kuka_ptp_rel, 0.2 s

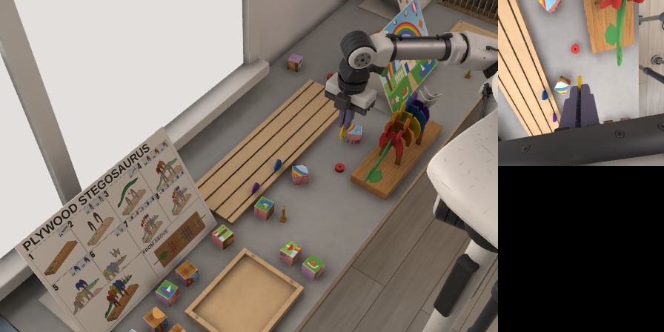R joints 66 108 -67 125 118 -97 138, 591 9 212, 1 1 -100, -96 -27 -1, 3. Torso joints 529. Base. Camera -103 800 1232, 53 -38 -75, -59 -81 -1

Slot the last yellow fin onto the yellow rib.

PTP_REL {A1 7.13, A2 -1.73, A3 3.79, A4 0.15, A5 1.14, A6 -3.81, A7 -5.71}
GRIP(0.0)
